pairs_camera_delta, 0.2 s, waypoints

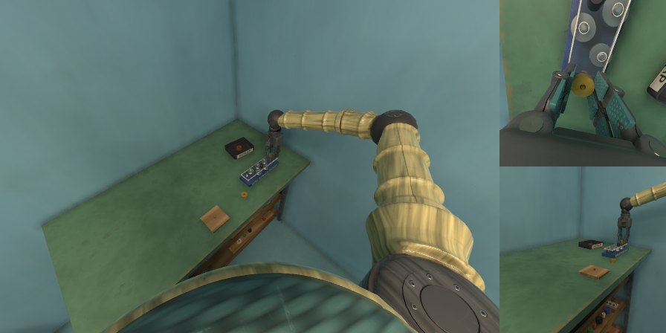R 128 -71 1118, -1 68 73, -67 -54 50, 30. Base. Camera 843, 0 -68 -73

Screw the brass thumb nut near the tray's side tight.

position x=-1 y=+1 z=+0 rotation rx=+0.0 ry=+17.7 rz=+19.0 grip=-11 | base forward=+0 left=+0 turn_left=+0.0
